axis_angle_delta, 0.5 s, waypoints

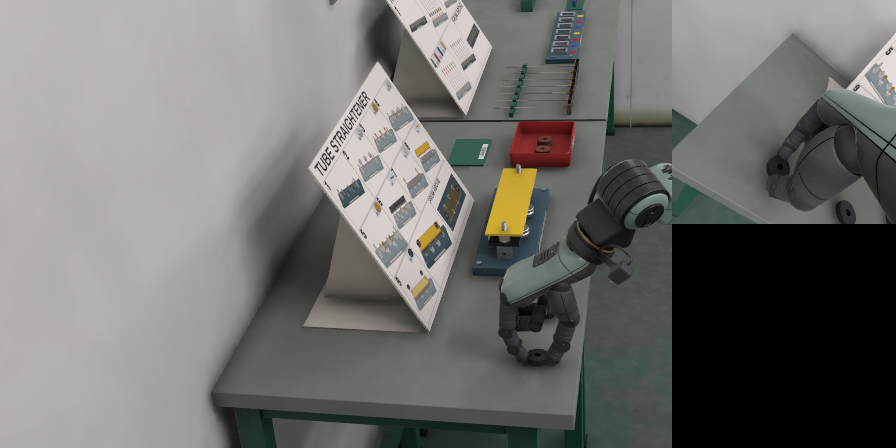R 395 341 870, 0 0 -100, 99 17 0, 11, tips 19 35 148, 21 76 150, 8 53 85, -13 48 76. Base. Camera 35 1573 1749, 41 -79 -46, -91 -41 -11

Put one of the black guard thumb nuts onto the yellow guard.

position: 0.3 -0.8 2.9; rotation: 0.03 -0.03 1.00 1.5; gripper: 0.0; thumb: 0.1 1.3 -0.3; index: 0.2 -1.1 -0.3; middle: 0.0 0.0 -0.7; ring: 0.0 0.1 -0.6
base: 0.0 0.0 0.0
